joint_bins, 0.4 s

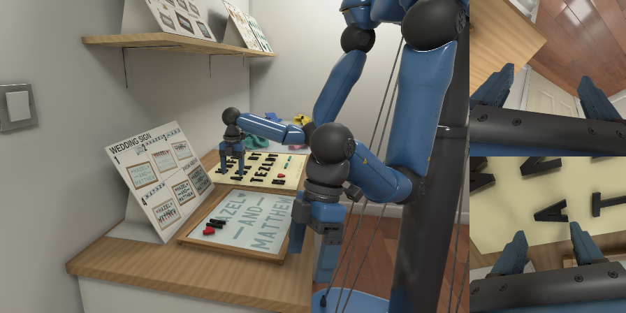R joints 5 16 93 0 -109 -77, 527 -252 48, 0 0 -100, -95 31 0, 63. L joints 37 0 124 0 -112 -19, 374 435 108, 17 12 -98, -30 95 6, 94. Torso joints 677. Base. Camera 501 944 463, 1 -96 -28, -100 -1 -2

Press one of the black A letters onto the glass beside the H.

169 143 106 129 134 83 171 128 128 128 128 128 128 255 128 128 128 128
